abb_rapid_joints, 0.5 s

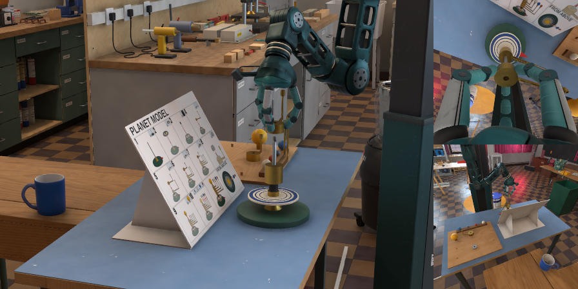R joints -81 2 131 18 -97 159, 99 324 235, 0 -1 -100, 34 -94 1, 37, tips 0 -26 151, 24 14 152, -23 13 152. Torso joints 820. Base. Camera -968 1609 647, 67 -69 -27, -71 -70 0
MoveAbsJ [-80.7,2.0,130.8,18.2,-96.8,158.9], vmax, fine, tool0;
g_MoveTo 36.6;
Set_thumb [0.0,-26.0,151.4];
Set_index [23.6,13.6,151.8];
Set_middle [-22.9,13.2,151.6];
Set_torso [819.7];
Set_base [0.0,0.0,0.0];

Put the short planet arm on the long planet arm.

MoveAbsJ [-80.6,1.0,129.3,18.3,-94.4,158.1], vmax, fine, tool0;
g_MoveTo 21.7;
Set_thumb [0.0,-16.9,148.1];
Set_index [9.4,5.3,145.0];
Set_middle [-9.6,5.3,145.0];
Set_base [-0.1,0.0,0.0];
